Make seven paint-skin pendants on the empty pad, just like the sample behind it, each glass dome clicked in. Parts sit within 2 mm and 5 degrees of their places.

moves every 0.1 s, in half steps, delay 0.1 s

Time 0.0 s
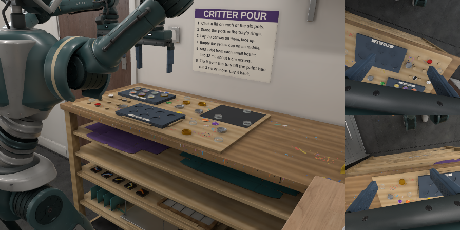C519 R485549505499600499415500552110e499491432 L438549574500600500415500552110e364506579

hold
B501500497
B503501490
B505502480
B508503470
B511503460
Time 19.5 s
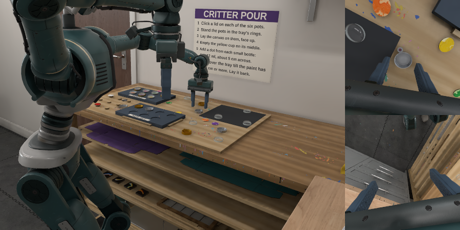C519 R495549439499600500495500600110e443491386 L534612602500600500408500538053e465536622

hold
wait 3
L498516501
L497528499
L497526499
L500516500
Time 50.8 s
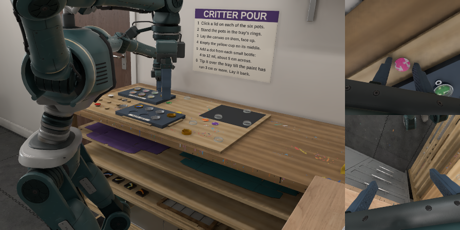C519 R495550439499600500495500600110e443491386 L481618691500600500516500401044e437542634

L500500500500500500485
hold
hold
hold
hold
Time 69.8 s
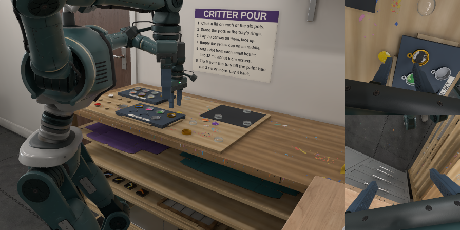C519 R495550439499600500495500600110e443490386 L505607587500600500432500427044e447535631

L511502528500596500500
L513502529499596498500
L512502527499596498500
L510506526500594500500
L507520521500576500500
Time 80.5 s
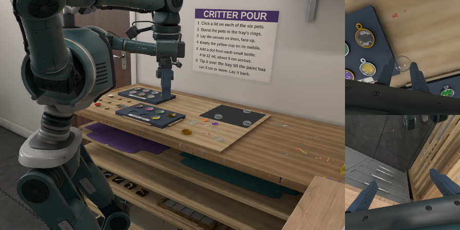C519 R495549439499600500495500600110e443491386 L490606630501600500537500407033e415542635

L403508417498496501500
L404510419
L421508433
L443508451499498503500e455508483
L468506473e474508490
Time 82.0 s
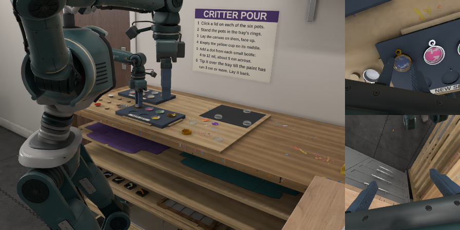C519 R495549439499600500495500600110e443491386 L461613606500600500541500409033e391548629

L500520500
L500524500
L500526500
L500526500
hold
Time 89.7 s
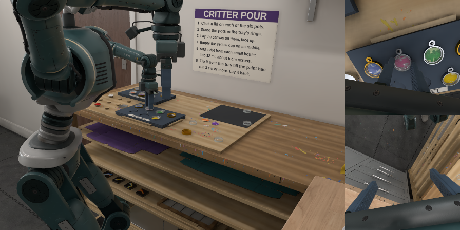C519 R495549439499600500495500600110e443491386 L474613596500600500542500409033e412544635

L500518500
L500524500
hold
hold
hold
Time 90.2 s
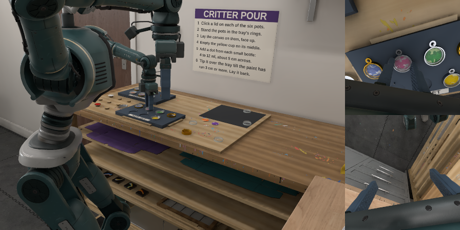C519 R495550439499600500495500600110e443491386 L474613596500600501542500409033e412543635

L499512498
L499504498498500501507
L499500498
L499500498500500500510
L499500498500500500508
L500496500
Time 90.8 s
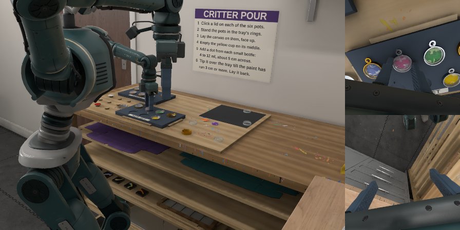C519 R495550439499600500495500600110e443491386 L474613596500600500542500409043e412544635

L501484502
L504474498500500500505
L514474483
L532478464
L556486439
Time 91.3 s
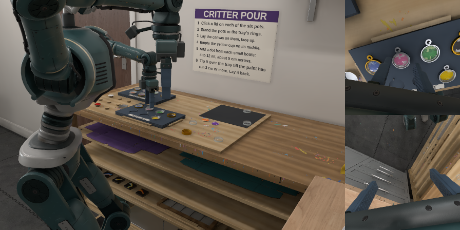C519 R495549439499600500495500600110e443491386 L475609595500600500542500409047e414543635

L576492421
L585494411e654458472
L584494409e644460459
L584494409e635468443
L584498409e623480433
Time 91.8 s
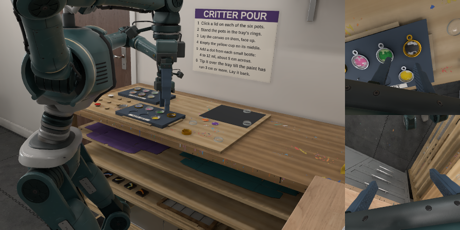C519 R495549439499600500495500600110e443490386 L495606575500600500542501409047e449534631

L584498409e608486429
L584502409e600492420
L584514409
L584526409
L582522410
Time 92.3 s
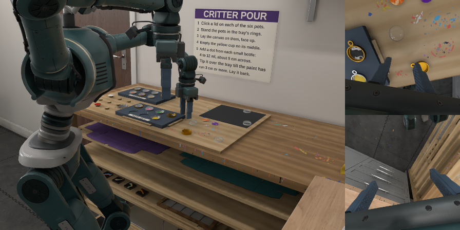C519 R495549439499600500495500600110e443491386 L518607550500600500542501409047e478531610

L583512412
L585506411499502498500
L582508414
L565510431
L545512453
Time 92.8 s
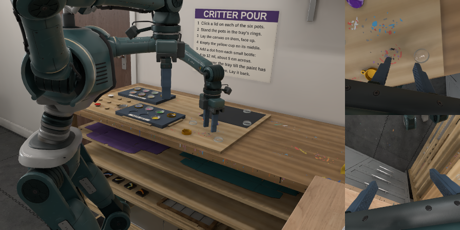C519 R495549439499600500495500600110e443491386 L540611526500600500541500409047e495536583

L523508478
L509504496
hold
hold
hold
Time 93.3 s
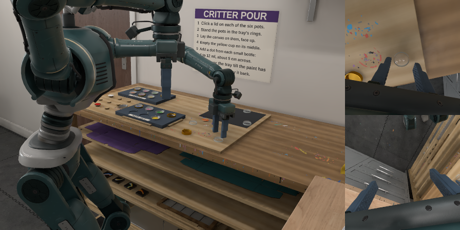C519 R495549439499600500495500600110e443491386 L546612520500600500541500409047e497539574

hold
hold
L501500502
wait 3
L498514501
L496528502
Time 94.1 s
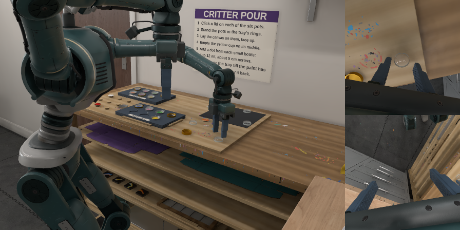C519 R495549439499600500495500600110e443491386 L547612520500600500541500409047e497539574

L498526501
L500516500
hold
hold
L500500500500500500476
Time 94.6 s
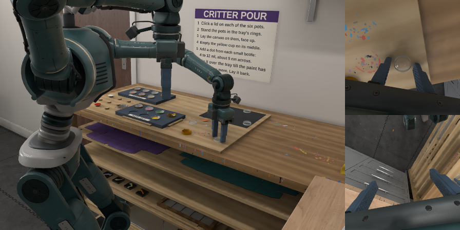C519 R495549439499600500495500600110e443491386 L546617521500600500541500409047e497542574

hold
hold
hold
hold
hold
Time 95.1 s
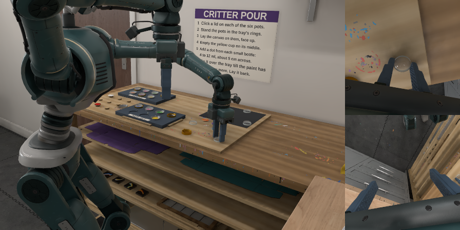C519 R495549439499600500495500600110e443491386 L546617521500600500541500409033e497542574

L500486500
L497472503
L482466515
L462474528
L435482551e477468574
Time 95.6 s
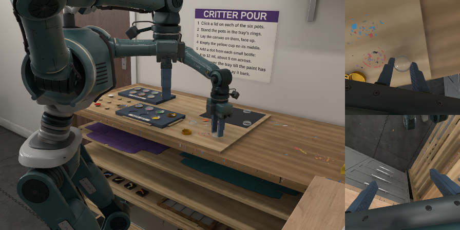C519 R495550439499600500495500600110e443491386 L543612522500600500541500409033e497539577

L412490568
L402492575
L401492573
L401484573
L400476576
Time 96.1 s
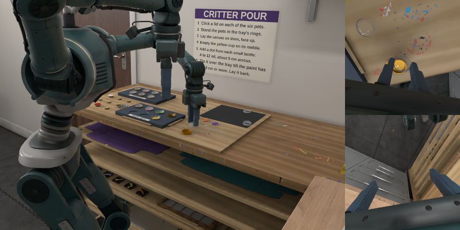C519 R495550439499600500495500600110e443491386 L520609540501600500541499409033e486532600

L400484576
L402498575
L402508575e406506573
L406510573
L423508557
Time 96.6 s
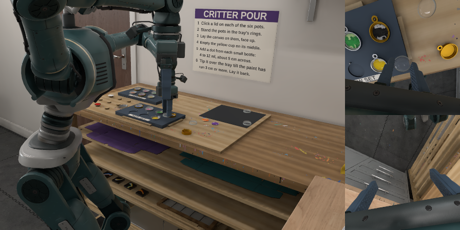C519 R495550439499600500495500600110e443491386 L493607560501600499541499409033e463531623

L448508539
L474506521
hold
hold
hold
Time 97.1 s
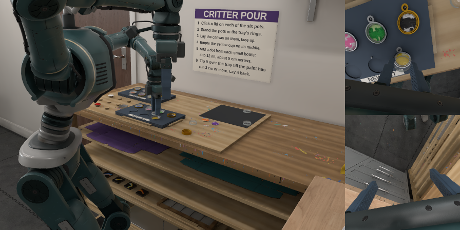C519 R495549439499600500495500600110e443491386 L484608567500600500541500409033e449534631

L500512500
L498522501
L498522501
L500516500
L502514499
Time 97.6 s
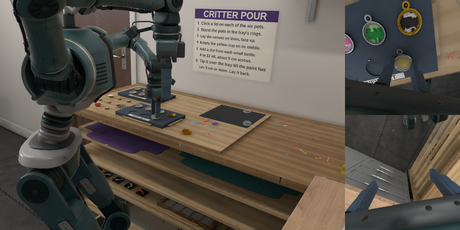C519 R495549439499600500495500600110e443491386 L483612567500600500541500409033e449536630

L502516499
L500520500
L500526500
hold
hold
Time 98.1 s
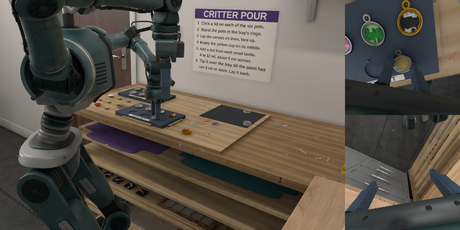C519 R495549439499600500495500600110e443491386 L483613567500600501541500409033e450536630

hold
L500514500
L500506500498500501507
L501502497
L501502497500500500510
L500502500500500500508
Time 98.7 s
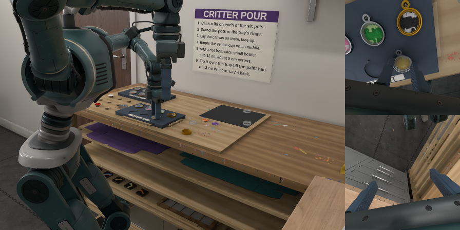C519 R495550439499600500495500600110e443491386 L484613566500600500541500409038e450536630

L499498503
L500486500
L500470500e494486501
L500460500e492480501
L500462500
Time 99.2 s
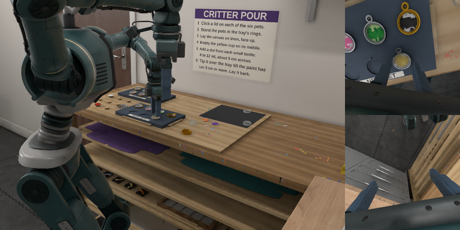C519 R495549439499600500495500600110e443491386 L484609567500600500541500409042e449535630

L500476500
hold
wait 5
L499502498
hold
hold
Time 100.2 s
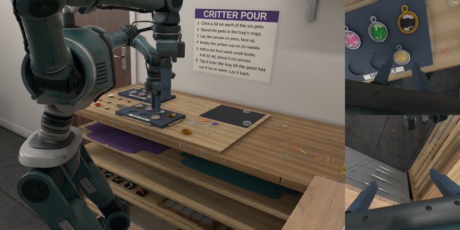C519 R495549439499600500495500600110e443491386 L484605566500600500541500409042e448533631

hold
B501499501
B504495505
B509490511
B514484517
B518479522
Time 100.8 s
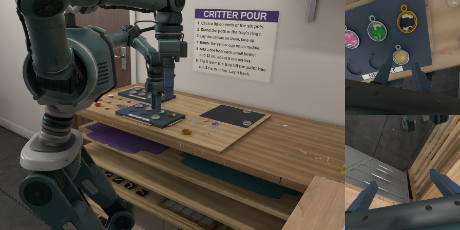C519 R498549438499600500493500600110e447491384 L484605566500600500543500410042e448533629

B522475526
B525472530
B528469534
B530466537
B532465538
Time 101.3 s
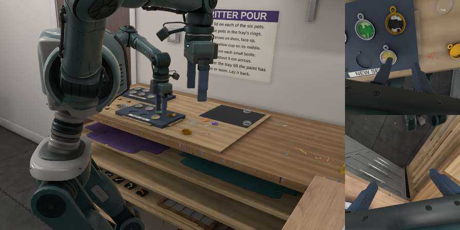C519 R517549435499600500483500599110e471491376 L490605560500600500552500414042e448533620

B532464538
B532464538
B531465537
B530468535
B527470532
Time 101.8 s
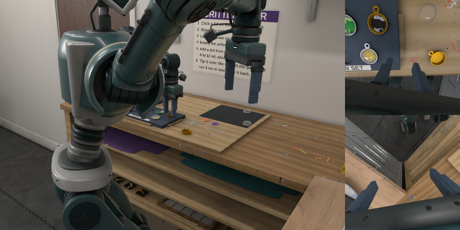C519 R544550432499600500469500595110e507490368 L500605553500600500563500423042e449533606

B524473529
B520477525
B516482520
B512487514
B507492509
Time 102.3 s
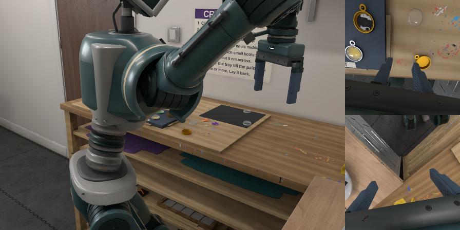C519 R564550434499600500460500592110e533491366 L507605549500600500571500429042e451533596

hold
hold
hold
hold
hold
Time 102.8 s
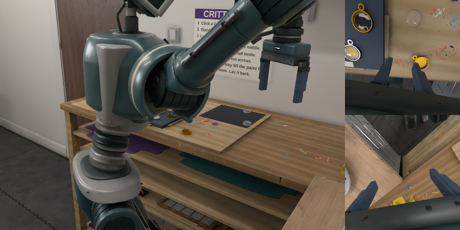C519 R566549434499600500458500591110e537491366 L508605548500600500572500431042e452533595

L497500523500484500511
L488500551500464500500
L463500578500442500500
L437502593500424500500
L414502592500414500500
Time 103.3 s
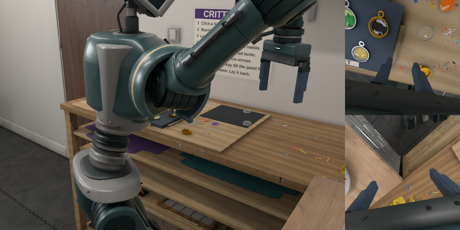C519 R566550434499600500458500591110e537491365 L505605558500600500587500450042e440536594

L401504582500414500500
L392504571501414502500e365554421
L387502567501414502500e382552409
L394502572501414502500e406540413
L403502586501414502500e431528426
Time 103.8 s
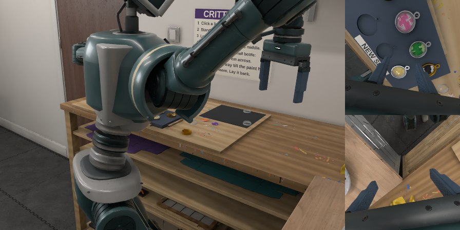C519 R566549434499600500458500591110e537491365 L478606579501600499596500527053e403549576

L408504592501414502500e450522439
L409504594501414502500e466514454
L409506594501414502500e479512468
L413510590501416502500e488512479
L429522572501432502500e495510489
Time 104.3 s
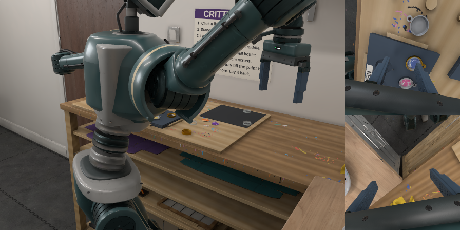C519 R566550434499600500458500591110e537491365 L452607603500600499547501588053e390555560

L451532551503454501500e501508497
L476526529503476501500
hold
hold
hold
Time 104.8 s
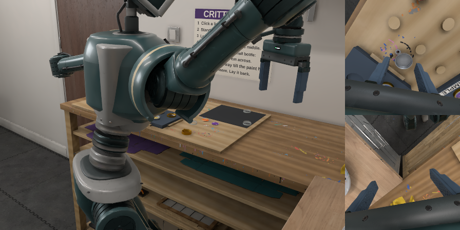C519 R566549434499600500458500591110e537491365 L440612614500600500511500599053e390557559

hold
hold
L501514502
L502528505
L500526504
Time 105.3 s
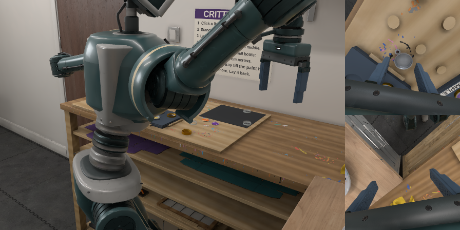C519 R566550434499600500458500591110e537491365 L441614614500600500511500599053e390557559

L501516502
hold
L500502500
L500500500500500500485
hold
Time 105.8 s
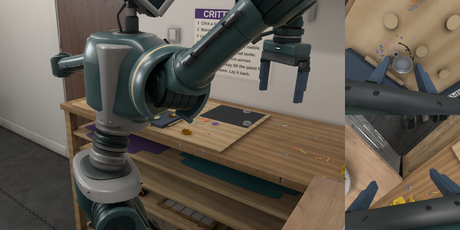C519 R566549434499600500458500591110e537491365 L441617615500600500511500599053e390557559

L500500500
hold
hold
hold
L500486500500500500496
L500470500500502500500
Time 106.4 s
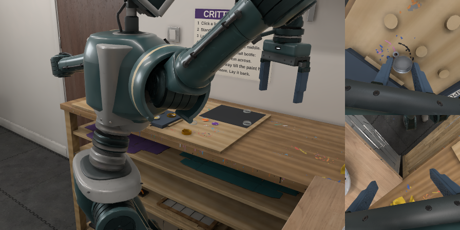C519 R566549434499600500458500591110e537491365 L441617615500600500511500599040e390557559

L504456494500518500500e497496497
L507452486500538500500e496496495
L513466476500564500500e497492497
L516484468500586500500e492490493
L518494468500596500500e492490493
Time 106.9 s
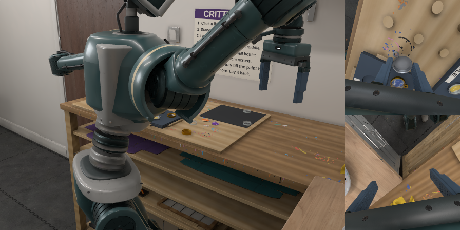C519 R566550434499600500458500591110e537491366 L443607611500600500546500589040e389555559

L518498468500596500500e496490495
L518498468500596500500e496492495
L517498466500596500500e496490495
L517498466500596500500e497490497
L517500466500596500500e497490497
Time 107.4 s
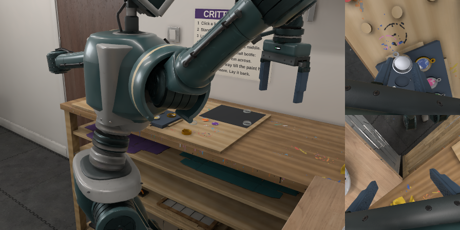C519 R566549434499600500458500591110e537490366 L448606602500600500598500520040e388553557

L518502468498598501500e498492501
L520502467499598498500e497488499
L520502467499596498500e501490502
L517502466500596500500e498488501
L518504468500596500500e502488505
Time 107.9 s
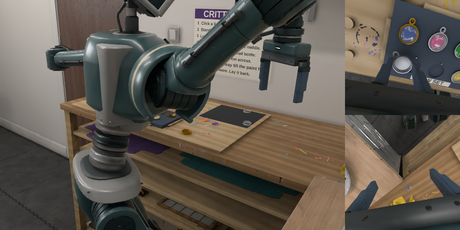C519 R566549434499600500458500591110e537490366 L453607593500600500577500436040e387550557

L516506468500594500500e502492504
L514506474500576500500e502496504
L510504482500552500500
L505502491499526498500
hold
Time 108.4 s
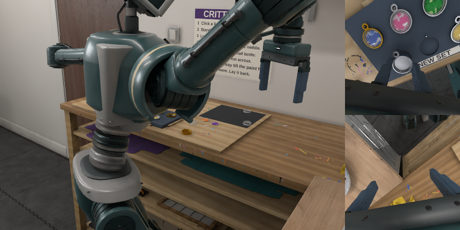C519 R566550434499600500458500591110e537490366 L457608587500600500520500402040e388548558

L500500500500500500500
hold
L500502500
L500512500
L500522500500502500500
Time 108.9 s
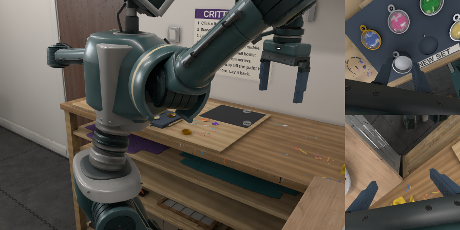C519 R566550434499600500458500591110e537490366 L457609586500600500519500402040e388548558

L500522500
L500520500
L500514500
L500508500
hold
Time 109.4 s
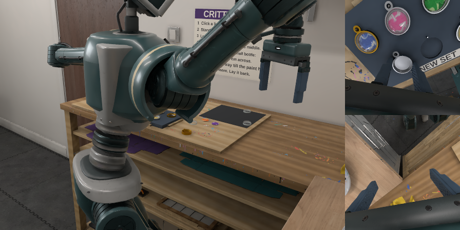C519 R566549434499600500458500591110e537490365 L457614586500600500518500402040e388547559

L500502500500500500510
L500502500500500500508
hold
hold
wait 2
L500484500e498506496
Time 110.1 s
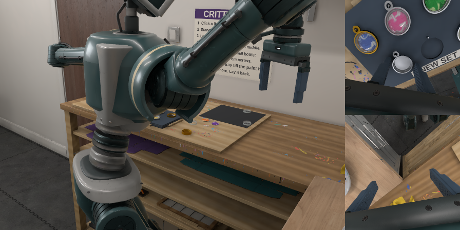C519 R566549434499600500458500591110e537490366 L457614586500600500518500402048e388547559

L503470497500500500505e498506496
L518468485500508500500e506502508
L543472474500516500500e524498533
L580480468500528500500e554496570
L608488466500536500500
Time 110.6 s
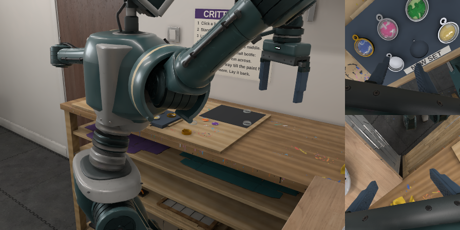C519 R566549434499600500458500591110e537490366 L463607583500600500510500400053e390548561

L620492459500542500500
L618494446500542500500
L610496433500542500500
L603500422500542500500
L595502413500542500500
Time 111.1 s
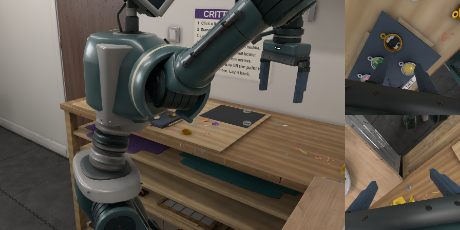C519 R566549434499600500458500591110e537490366 L494606569499600501471500404053e419542587

L586506404497540499500e651474532
L573520394497540499500e658482514
L561532393499540498500e655492498
L543530410499534498500e622504488
L527518435499522498500e584504486
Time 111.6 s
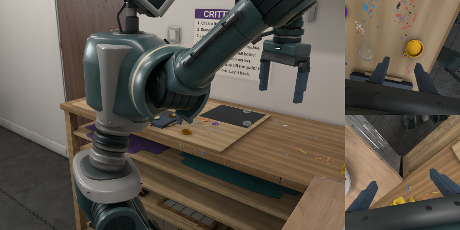C519 R566550434499600500458500591110e537491366 L514611543499600501438500421053e461537595

L514508467499512498500
L504504489
hold
hold
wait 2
L499498503
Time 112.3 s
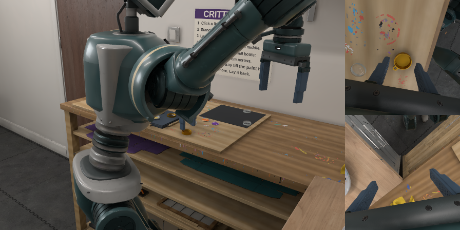C519 R566549434499600500458500591110e537491366 L517612536500600500432500426053e472537593

hold
hold
hold
L498516501
L496530500
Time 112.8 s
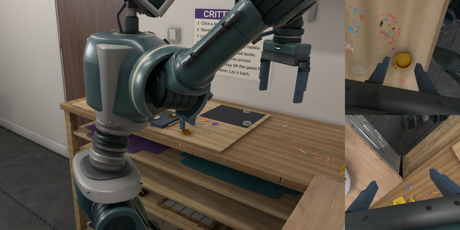C519 R566549434499600500458500591110e537491366 L517612537500600500432500426053e472537593

L497526499
L499516498
hold
hold
hold
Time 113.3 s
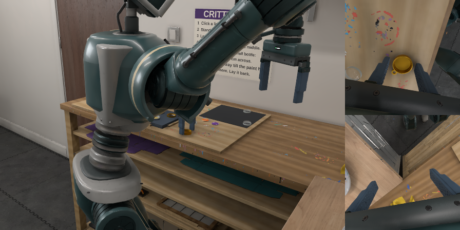C519 R566549434499600500458500591110e537491365 L516617537500600500432500426053e472540593

L500500500500500500484
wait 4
L500500500500500500496
hold
hold
L500486500
